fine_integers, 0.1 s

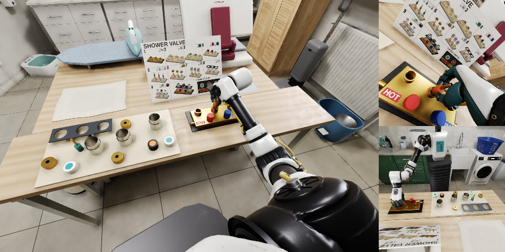R 529 -451 89, 0 -1 -100, 98 -20 0, 17, tips 14 32 124, 24 63 125, 6 63 125, -11 43 56, -22 42 51. Base. Camera 81 -43 630, 54 -32 -78, -48 -88 2
52916,-45145,8909,24313,19873,-102,1679,1437,3150,12390,2415,6323,12506,616,6336,12486,-1053,4316,5559,-2213,4199,5095,0,0,0

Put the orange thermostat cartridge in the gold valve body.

52917,-45202,7554,24312,19868,-100,210,1636,4650,11890,2277,5540,12280,632,5615,12174,-1030,4265,5564,-2155,4152,5177,0,-1,4
